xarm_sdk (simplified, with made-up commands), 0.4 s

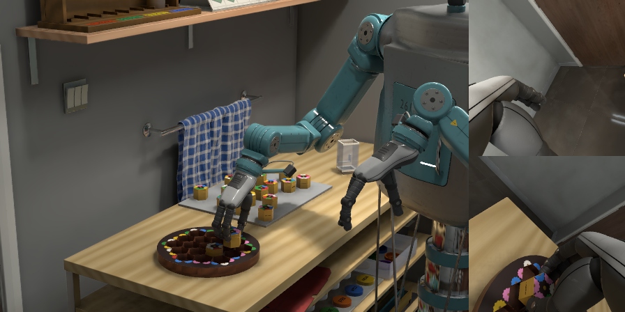R 471 -209 79, 4 -8 -100, 91 41 0, 32, tips 15 23 124, 21 70 125, 4 70 125. L 413 216 258, 0 0 -100, -100 0 0, 96, tips 15 12 123, 21 -106 124, 4 -106 125. Base. Camera 1230 1255 767, -44 -85 -29, -89 46 0
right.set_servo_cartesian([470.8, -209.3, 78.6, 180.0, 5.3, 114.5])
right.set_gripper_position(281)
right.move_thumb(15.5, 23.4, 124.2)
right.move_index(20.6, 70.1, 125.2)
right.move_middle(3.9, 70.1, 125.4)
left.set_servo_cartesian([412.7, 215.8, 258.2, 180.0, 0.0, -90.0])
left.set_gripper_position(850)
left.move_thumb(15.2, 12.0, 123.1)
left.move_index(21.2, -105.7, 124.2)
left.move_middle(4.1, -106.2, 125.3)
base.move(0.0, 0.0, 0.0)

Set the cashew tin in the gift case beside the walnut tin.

right.set_servo_cartesian([470.7, -209.7, 51.1, 179.4, 6.9, 115.7])
right.set_gripper_position(151)
right.move_thumb(16.9, 41.6, 119.1)
right.move_index(20.3, 58.2, 122.4)
right.move_middle(4.2, 62.5, 123.2)
left.set_servo_cartesian([412.6, 215.8, 258.2, 180.0, 0.0, -90.0])
base.move(0.1, -0.1, 0.0)
